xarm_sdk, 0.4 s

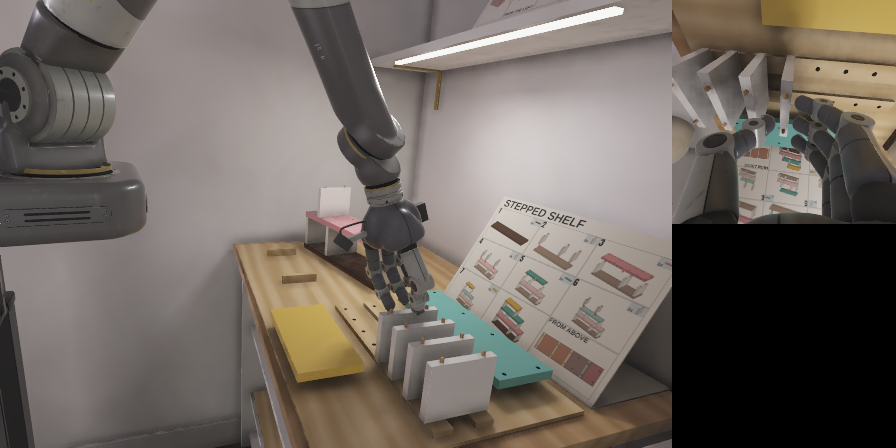R 557 -221 135, 30 -13 -95, 16 98 -8, 22, tips 0 -24 175, 30 22 179, 0 22 178, -30 22 178. Base. Camera 122 -715 419, 48 84 -25, 88 -48 6
arm.set_servo_cartesian([557.3, -221.2, 135.4, -175.0, 18.2, 172.5])
arm.set_gripper_position(124)
arm.move_thumb(0.0, -23.9, 175.5)
arm.move_index(30.3, 22.0, 178.6)
arm.move_middle(0.0, 21.7, 178.3)
arm.move_ring(-30.3, 21.9, 178.5)
base.move(0.0, 0.0, 0.0)

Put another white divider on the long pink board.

arm.set_servo_cartesian([556.9, -220.1, 101.2, -175.8, 17.9, 172.2])
arm.set_gripper_position(82)
arm.move_thumb(0.0, -20.4, 176.5)
arm.move_index(30.3, 16.5, 178.6)
arm.move_middle(0.0, 16.7, 178.3)
arm.move_ring(-30.3, 16.4, 178.5)
base.move(-0.1, 0.0, 0.0)
